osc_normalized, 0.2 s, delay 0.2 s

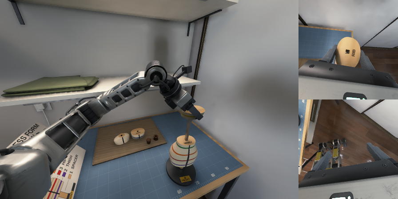R 288 -337 1061, 0 0 -100, 0 -100 0, 110. L 492 52 1112, 45 -56 -70, -78 -62 0, 66. Base. Head 28 24. Camera 122 43 1306, 81 43 -41, 47 -88 0

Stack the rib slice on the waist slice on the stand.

[0.000, 0.000, 0.000, 0.000, 0.000, 0.000, -1.00, 0.000, -0.005, -0.173, 0.000, 0.000, 0.000, -0.02, 0.000, 0.000, 0.000, 0.000, 0.000]
